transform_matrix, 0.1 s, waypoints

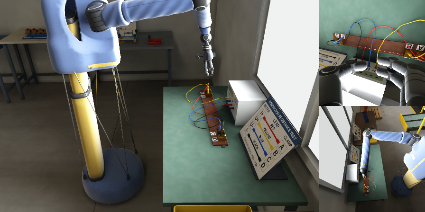R 787 -202 274, 7 -30 -95, 18 94 -29, 23, tips 0 -24 159, 15 22 160, -15 22 160. Base. Camera 100 -1806 1066, 16 84 -52, 98 -21 -3
matrix: -0.980 0.184 0.073 0.787 0.154 0.940 -0.303 -0.202 -0.124 -0.286 -0.950 0.274; gripper: 0.023; thumb: 0.000 -0.024 0.159; index: 0.015 0.022 0.160; middle: -0.015 0.022 0.160
base: 0.000 0.000 0.000

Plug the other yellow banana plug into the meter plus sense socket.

done
